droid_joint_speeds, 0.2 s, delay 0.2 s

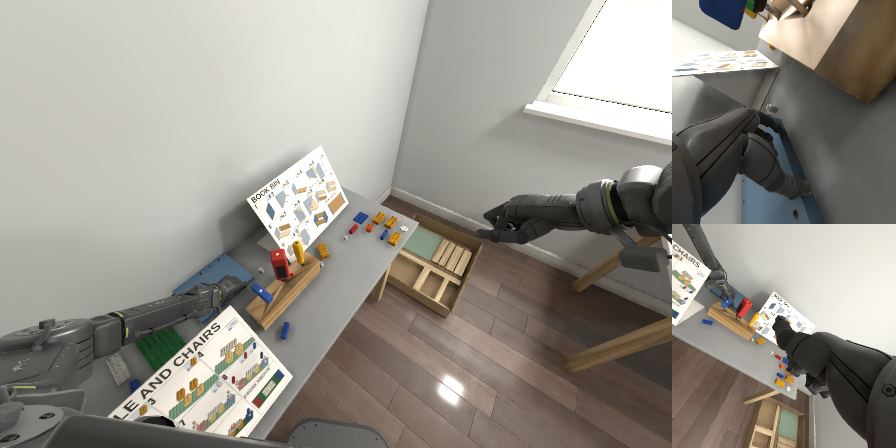R joints 95 83 -81 130 100 -62 -1, 408 -231 1242, 4 2 -100, 64 76 4, 0, tips 62 72 57, 17 35 53, 4 50 70, -8 32 49, -17 32 46. L joints 28 53 -74 65 -6 -9 53, 482 402 780, 17 29 -94, -88 47 -2, 41, tips 15 1 104, 17 -77 105, 5 -29 64, -8 -27 56, -17 -29 51. Torso joints 886. Base. Camera 132 8 1556, 68 8 -73, 12 -99 0

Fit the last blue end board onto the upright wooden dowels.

[0.00, 0.00, 0.00, -0.01, 0.00, 0.00, 0.00, 1.00, 0.000, 0.000, 0.000, 0.000, 0.000, 0.000, 0.000, 0.000, 0.000, 0.000, 0.000, 0.000, 0.000, 0.000, 0.000, 0.03, 0.16, -0.02, 0.31, 0.01, -0.20, -0.03, 0.71, -0.022, -0.018, 0.000, 0.000, 0.007, 0.000, 0.000, 0.000, 0.000, 0.000, 0.000, 0.000, 0.000, 0.000, 0.000, 0.000, 0.000, 0.000, 0.00]
